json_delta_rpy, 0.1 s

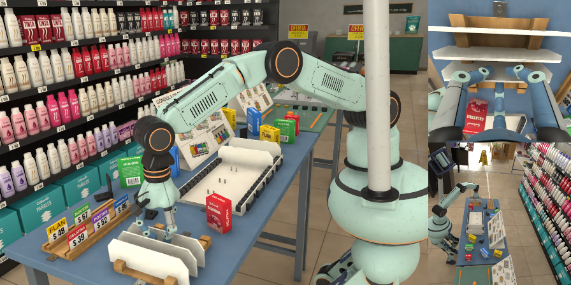R 325 567 65, 1 1 -100, 93 -38 0, 25, tips 0 -21 147, 18 10 147, -18 10 147. Base. Camera -177 1111 565, 50 -79 -35, -85 -53 -3

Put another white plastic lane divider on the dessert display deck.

{"arm": {"position": {"x": -0.1, "y": -0.4, "z": -1.6}, "grip": 0.10}}
